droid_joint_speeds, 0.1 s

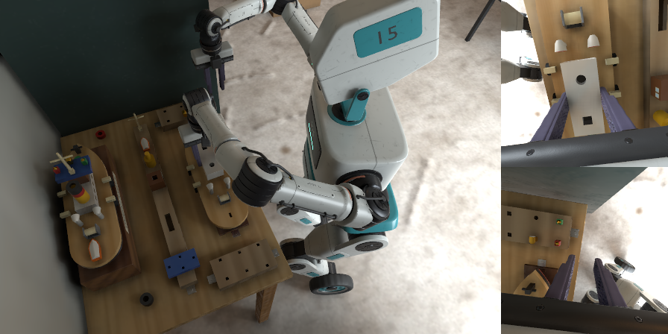R joints 128 57 -113 102 -69 96 -69, 436 -308 138, 0 0 -100, -93 -36 0, 35. L joints 121 4 -111 79 -54 81 -4, 456 -18 112, -1 0 -100, 94 35 -1, 54. Torso joints 229. Base. Camera 346 599 1011, -2 -54 -84, -100 4 0

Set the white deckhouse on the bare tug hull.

[0.00, 0.00, 0.00, 0.00, 0.00, 0.00, 0.00, 0.73, -0.08, 0.00, -0.05, 0.07, -0.07, -0.11, 0.04, 0.66, 0.000, 0.000, 0.000, 0.00]
